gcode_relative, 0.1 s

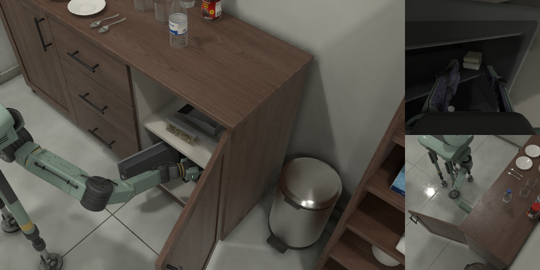R 826 -454 292, 87 -47 -15, -47 -88 0, 52. Camera -73 -1126 1749, 51 42 -75, 66 -75 2

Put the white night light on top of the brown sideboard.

G91 G1 X7.7 Y-3.3 Z-2.0 A-1.0 B-1.8 C-1.3 S52.4
